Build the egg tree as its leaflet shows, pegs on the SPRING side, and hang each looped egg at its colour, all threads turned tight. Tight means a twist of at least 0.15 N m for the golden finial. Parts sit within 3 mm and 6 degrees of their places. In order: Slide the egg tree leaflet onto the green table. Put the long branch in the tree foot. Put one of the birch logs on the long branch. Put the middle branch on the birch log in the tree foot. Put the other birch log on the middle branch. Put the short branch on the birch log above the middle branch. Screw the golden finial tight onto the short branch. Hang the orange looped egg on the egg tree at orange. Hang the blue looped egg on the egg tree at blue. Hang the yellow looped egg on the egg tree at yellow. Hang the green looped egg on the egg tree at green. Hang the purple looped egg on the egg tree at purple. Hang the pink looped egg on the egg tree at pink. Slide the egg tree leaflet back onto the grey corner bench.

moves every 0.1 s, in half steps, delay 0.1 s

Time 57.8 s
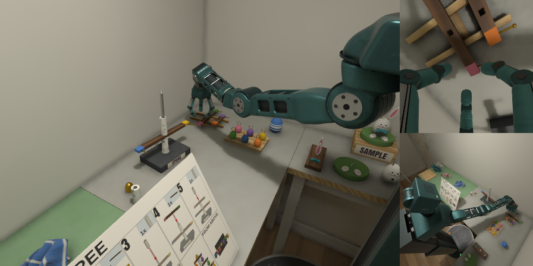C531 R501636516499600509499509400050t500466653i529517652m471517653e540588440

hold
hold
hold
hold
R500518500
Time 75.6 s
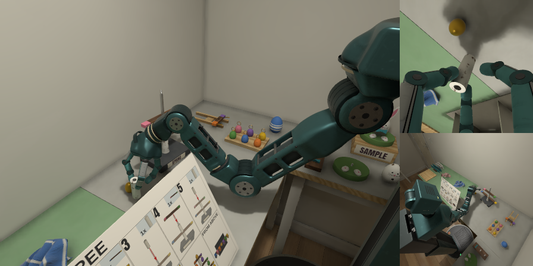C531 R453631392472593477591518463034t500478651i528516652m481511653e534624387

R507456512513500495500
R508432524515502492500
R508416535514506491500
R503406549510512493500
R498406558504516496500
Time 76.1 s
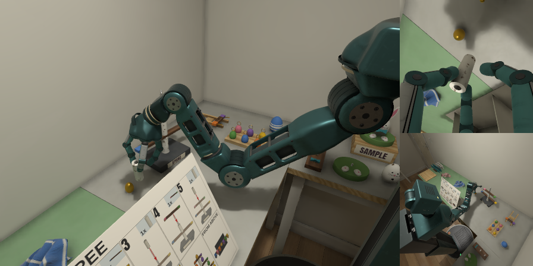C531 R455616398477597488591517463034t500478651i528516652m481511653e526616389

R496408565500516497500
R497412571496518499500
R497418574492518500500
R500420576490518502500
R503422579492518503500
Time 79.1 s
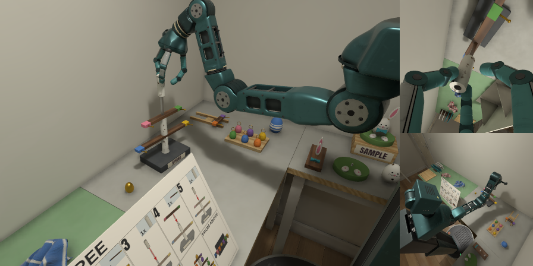C531 R469572453469593482574512434034t500478651i528516652m481511653e524577430

R500560500
R500564500
R500556500
R501540501
R501526501
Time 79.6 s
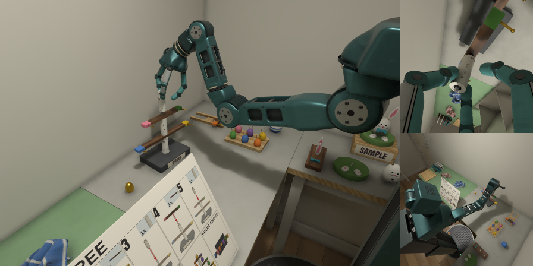C531 R469588453469593482574511434034t500478651i528516652m481511653e528591428

R501518501
R501512501
hold
hold
Rt500500501m500500499
Rm500500499
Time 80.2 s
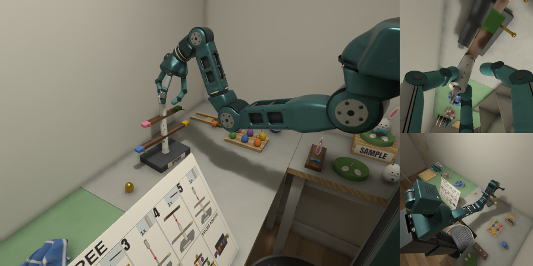C531 R469590453469593482574512434034t500478651i528516652m481511653e528593427

Rt500499500m499500500
Rt500499499i501501500
Rt500498499i502501500m499501500
Rt500497500i503502500m498501500
Rt500494500i505503500m494503500
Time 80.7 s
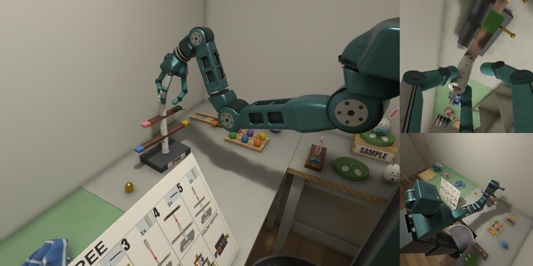C531 R469590453469593482574511434039t500475651i529517652m479512653e528593427

Rt500494501i503502500m492504500
Rt500495501i501500500
R503498500t500496501
R517494505t500496500m498501499
R536490512t500497500i498499500
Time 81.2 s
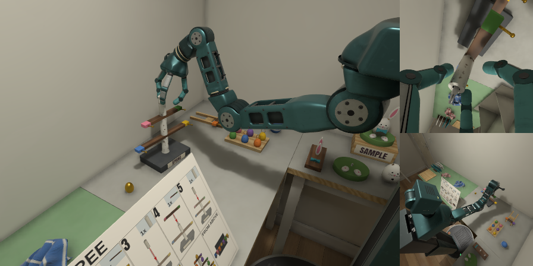C531 R470590453469593482574511434051t500468652i532518653m472516653e528593427

R552490524500504500500i498499500
R562494536500510500500
R564516555503522500500
R559540569506534497500
R555554576505540491500
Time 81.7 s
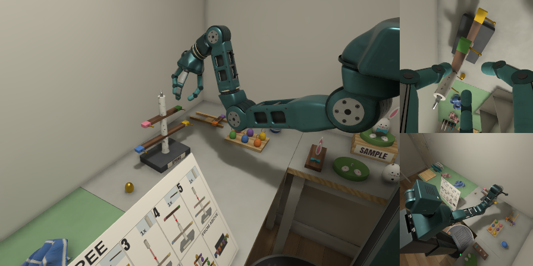C531 R486592465467594489563513423051t500466652i530517652m471517652e538597433

R552558576504542490500
R548560578502542486500
R548560578499542480500
R546558579498540476500
R545558581496536475500
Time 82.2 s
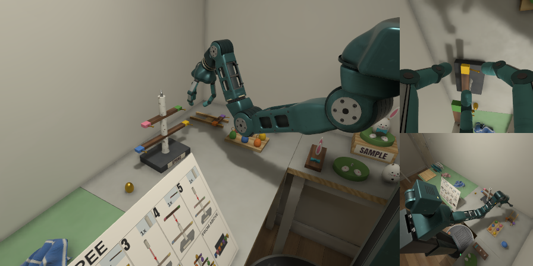C531 R498607485477597499534507406051t500466652i530517652m471517652e543602434

R544556582495532476500
R545554583496528477500
R548552583498526482500
R548554581500522486500
R545558572503518491500
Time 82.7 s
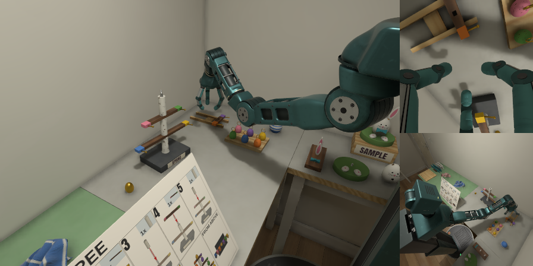C531 R511622507497600498508498400051t500466652i530517652m471517652e545595440

R539560561504514496500
R525554540
R510542518
R503524506
hold
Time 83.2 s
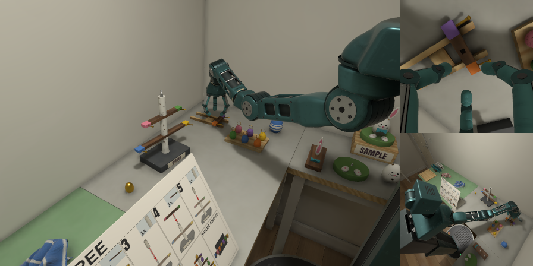C531 R519636518500600499500499400051t500466652i530517652m471517652e550592444

R499500499500502500500
R499500499
hold
R500502500
R499514501
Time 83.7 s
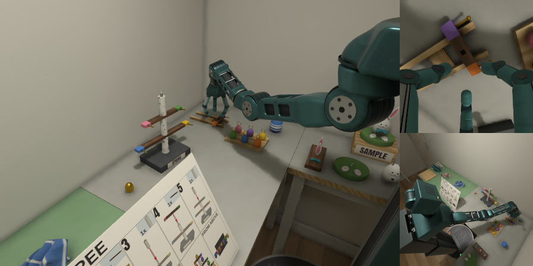C531 R519636518500600499499499400051t500466652i530517652m471517652e549592444

R500528503
R500536503
R501538501
R500534500
R500526500
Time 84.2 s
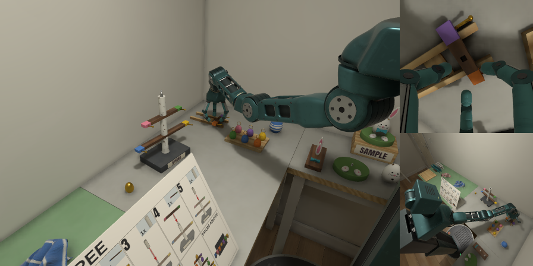C531 R519644519500600499499499400051t500466652i530517652m471517652e550593444

R499516499
hold
hold
R500498500
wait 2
Rt500511502i491495500m507496502
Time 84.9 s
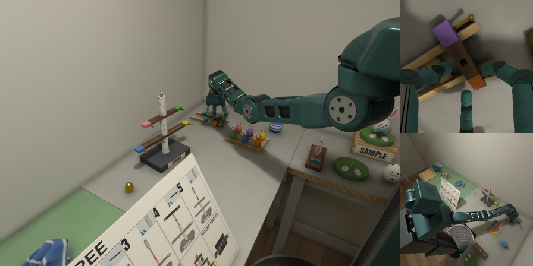C531 R519647518500600499499499400051t500466652i530517652m471517652e550594443

hold
Rt500512501i492495500m507496502
Rt500512499m509495500
Rm510494499
Rt500511498i497498500m511494498
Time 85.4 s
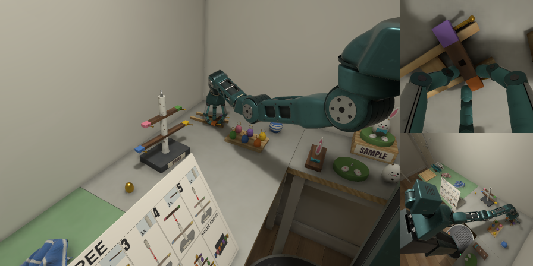C531 R519647518500600499499499400027t500482654i523513653m481511654e550594443

Rt500512496i495497499m511493497
Rt500513494i492495497m512493495
Rt500511494i488493495m513493494
Rt500506495i485491494
Rt500500498m505497497
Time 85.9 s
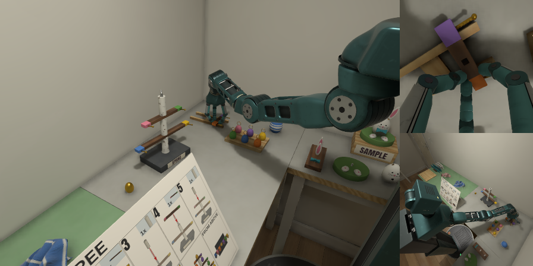C531 R519646518500600499499499400015t500492650i525515654m492505651e550594443

hold
R500498500
R500486500t500491505m492504502
R499472501t500488507m489506503
R499464501t500488507m488507503
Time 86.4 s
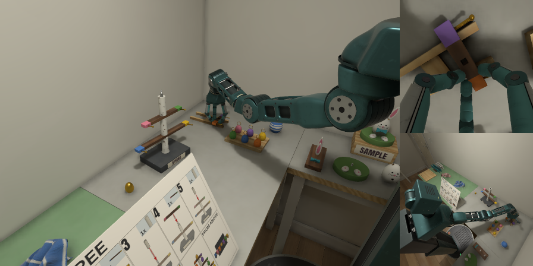C531 R519645518500600499499499400019t500486652i524514654m489506652e550594443

R500466500t500492504m491505502
R500480500t500501500i492495496m500500501
Rt500510496m507496499
Rt500509496
Rt500506497i499499500m505497499
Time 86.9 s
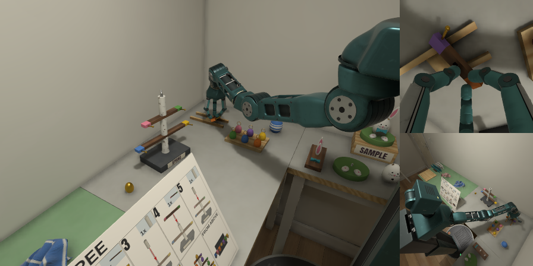C531 R519639518500600499499499400017t500483655i510506648m481511655e550593444

R500498500i499500500m502499499
hold
hold
R499500504501488501500t500495500i507504505m498501499
R497500509501476501500t500489500i512507505m493504499
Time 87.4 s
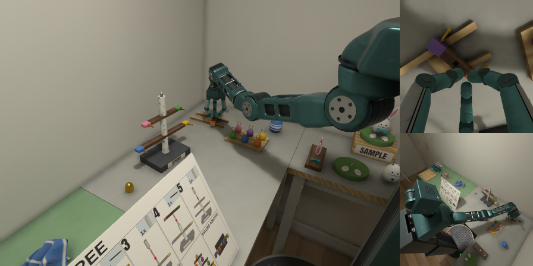C531 R518639519500600500500500400011t500486653i509505648m485509654e549592444

R496500510500472500500t500484500i516509504m489507499
R495500511500472500500t500485500i515508501m487507500
R495500511501472501500
R496500510501476501500m495503500
R500500506501486501500
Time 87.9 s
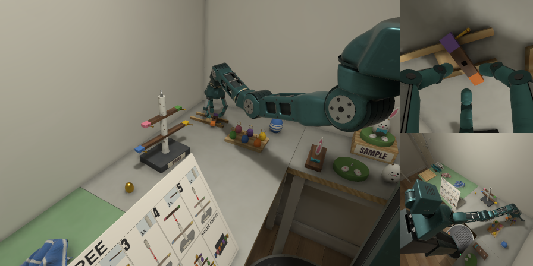C531 R517639521500600500525500403047t500468653i527516653m472516653e551591446

hold
R500500500
hold
R499504499
R499518499499500499500
R499532499
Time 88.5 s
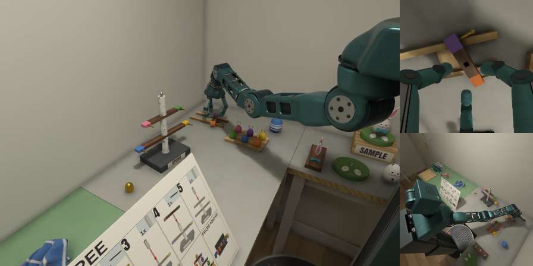C531 R517639522499600501529501404050t500467653i529517653m471517653e552591446

R497534500
R499530499
R499518499
hold
R500500500
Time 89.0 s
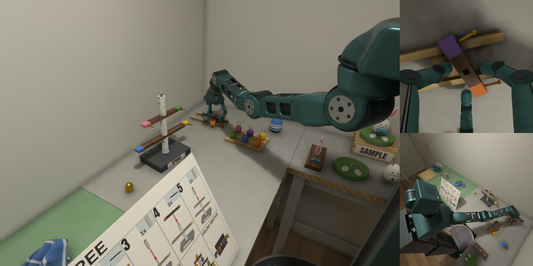C531 R517647522500600500529500404050t500467653i529517653m471517653e552591446

hold
Rt500508500i492495500m507496500
hold
Ri491495500
Ri493496500
hold
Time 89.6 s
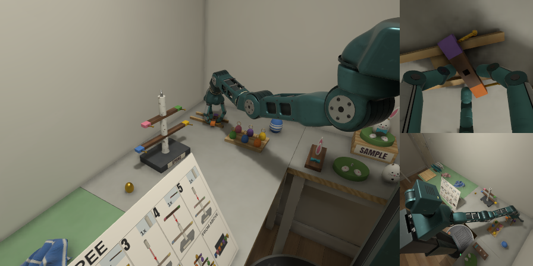C531 R517647522500600500529500404034t500474653i521512653m477513653e552591446

Rt500500499i493496499
Ri490494498
Rt500501498i488493496m502499499
Ri487492494m503498499
Rt500502499
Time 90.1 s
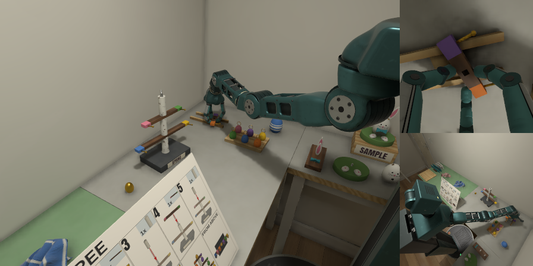C531 R517647522500600500529500404033t500474652i518511654m477513653e552591446

Rt500503500i488493494m504498499
hold
hold
R500484500
R500470500
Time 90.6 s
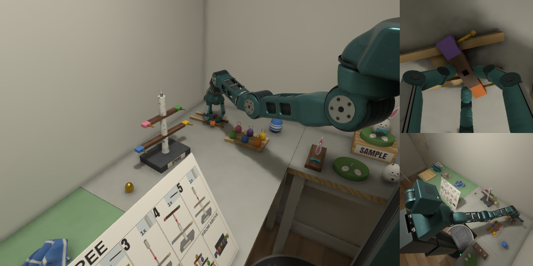C531 R517647522500600500529500404032t500474653i518511654m477513653e552591446

R500464500
R500468500
R500480500
R500492500
hold
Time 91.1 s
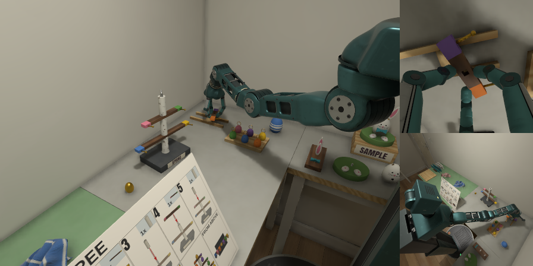C531 R517639522500600500529500404032t500474653i518511654m477513653e552590446

hold
R493486488501504501500
R482472475503508503500
R472454457503510506500
R466440443503514506500
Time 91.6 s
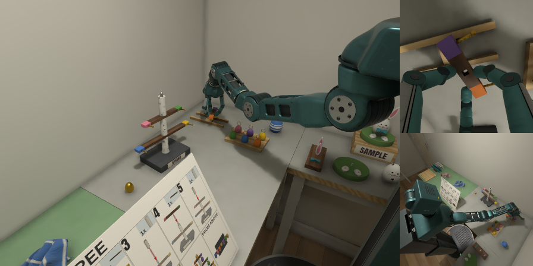C531 R514634517497600502524503403032t500474653i518511654m477513653e550595443

R461430433503514506500
R458426433502514504500
R457424435502514504500
R454424438501514501500
R451424441501512501500
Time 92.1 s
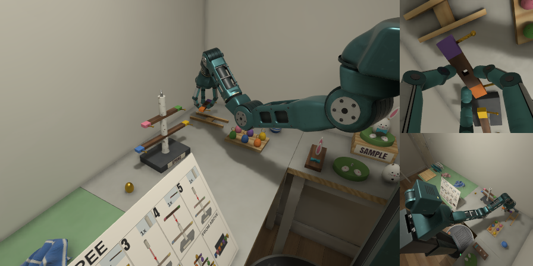C531 R502614500493600506511507401032t500474653i518511654m477513653e541596436

R447422445501512501500
R446424447500510500500
R445424448499508499500
R442424448499508499500
R440426447499508499500
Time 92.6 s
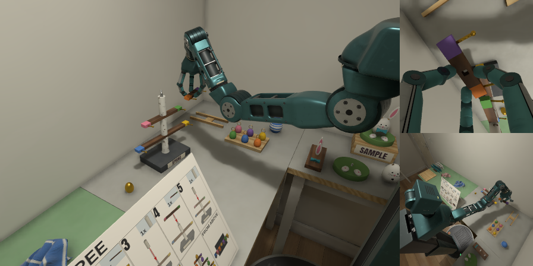C531 R489596487493600507503507400032t500474653i518511654m477513653e530587432

R439428445498506496500
R439430443498506496500
R440436438496506496500
R440442435496504496500
R441450428496504496500
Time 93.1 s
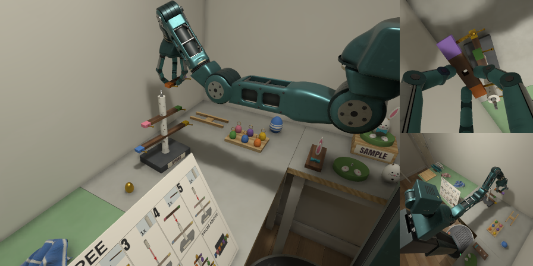C531 R473578471497600505497505400032t500474653i518511654m477513653e517566424

R441460423494506497500
R446474420493506496500
R455488422493504496500
R468506443494502495500
R480514465496502496500
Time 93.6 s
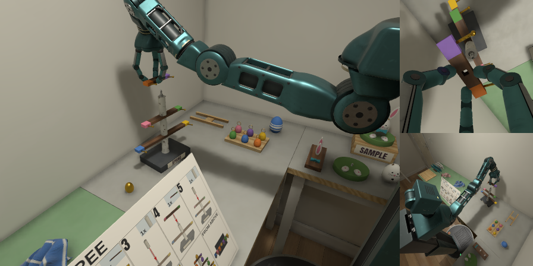C531 R459571449502600499493499400032t500474653i518511654m477513653e509545409

R492512485
R498506496499500501500
hold
hold
R514502508
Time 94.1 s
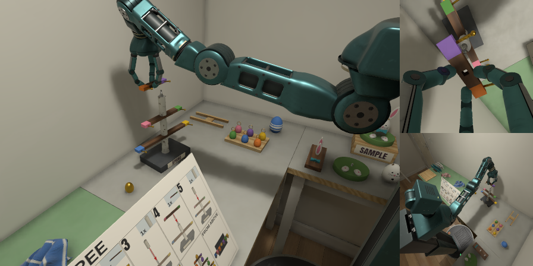C531 R458572447502600498492498400032t500474653i518511654m477513653e509546408

R527506515501500499500
R529516516
R522520512
R511520505
R504518501
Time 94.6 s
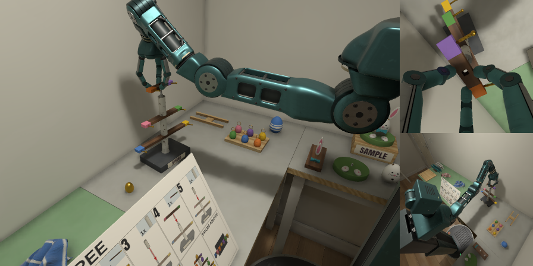C531 R463576450503600499492499400032t500474653i518511654m477513653e509555411

R500518500
R500518500
R500518500
R500518500
R500518500
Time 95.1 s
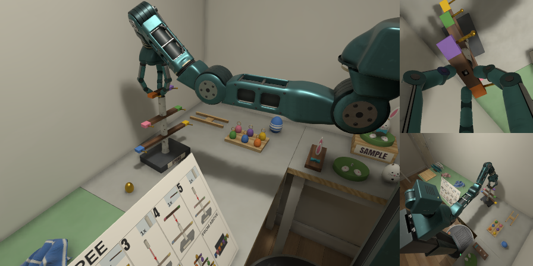C531 R464581450503600499492499400032t500474653i518511654m477513653e509561411

R500514500
R501512501
hold
hold
hold
Rt500486500i509505500m490506500
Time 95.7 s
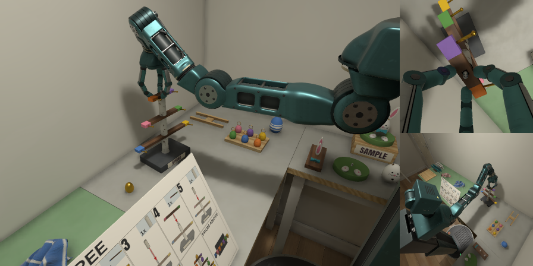C531 R464583450503600499492499400032t500474653i518511654m477513653e509564411

Rt500487498i507504498m491505499
hold
Rt500495499i509505499m495503499
Rt500501501m499501500
Rt500503502i505503501m501500501
